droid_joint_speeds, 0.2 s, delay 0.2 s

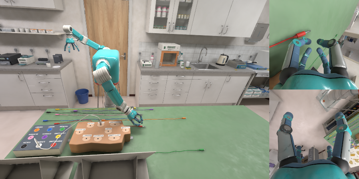R joints 104 45 -53 91 113 -115 -13, 398 -125 1336, -1 0 -100, 0 100 0, 126, tips 0 -73 123, 72 0 123, 0 72 123, -72 0 123. L joints -46 101 -71 112 -140 33 -102, -303 590 920, -73 16 -66, -61 -59 53, 25, tips 0 19 123, 20 0 123, 0 -19 123, -19 0 123. Torso joints 556. Base. Camera -155 1350 1625, -10 -88 -47, -99 9 5

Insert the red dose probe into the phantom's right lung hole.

[0.00, 0.00, 0.00, 0.00, 0.00, 0.00, 0.00, 0.00, 0.000, 0.000, 0.000, 0.000, 0.000, 0.000, 0.000, 0.000, 0.000, 0.000, 0.000, 0.000, 0.11, -0.25, 0.00, -0.21, 0.10, 0.09, -0.12, 0.80, 0.000, 0.000, 0.000, 0.000, 0.000, 0.000, 0.000, 0.000, 0.000, 0.000, 0.000, 0.000, 0.000, 0.000, 0.000, 0.00]
